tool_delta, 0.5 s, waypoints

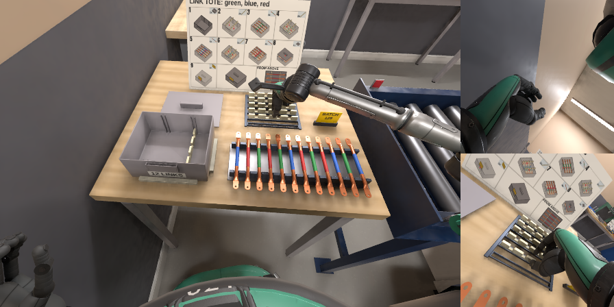R 154 441 502, 0 100 8, 6 -8 99, 4, tips 15 33 124, 16 61 125, 6 44 74, -10 40 66, -21 39 59. L -269 289 47, 33 -61 71, 89 46 -2, 21, tips 15 -29 124, 21 -64 126, 4 -65 125, -12 -65 122, -28 -67 110. Base. Head -10 49. Camera 482, 1 81 59, 100 -1 0

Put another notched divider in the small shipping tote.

R500501520499500500501t500500500i500499500m500500500r500500500l500500500 L500500500t500500500l500500500
